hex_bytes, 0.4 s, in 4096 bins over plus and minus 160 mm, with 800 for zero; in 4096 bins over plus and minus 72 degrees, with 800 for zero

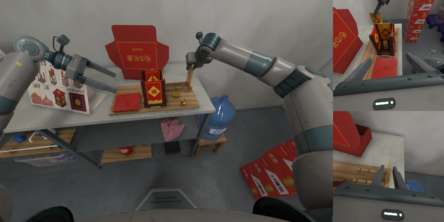R 159 349 690, -8 72 69, 99 0 12, 32. L -256 306 463, 72 64 25, 33 0 -94, 128. Base. Camera 1348, 0 74 67, 100 0 0

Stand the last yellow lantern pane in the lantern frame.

8028067FD800800800F40800800800800800800000800800800
